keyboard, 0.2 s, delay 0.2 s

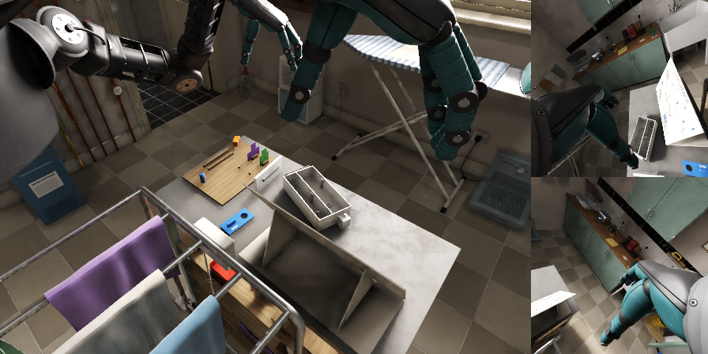R 74 143 223, 0 100 0, 96 0 -27, 96, tips 15 -12 123, 21 106 124, 4 106 125, -13 107 122. L -1 304 709, 0 100 0, -96 0 27, 96, tips 15 12 123, 21 -106 124, 4 -106 125, -13 -107 122. Base. Camera 806, -2 68 73, 100 3 0

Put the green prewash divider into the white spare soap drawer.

B -9 3 -1.9
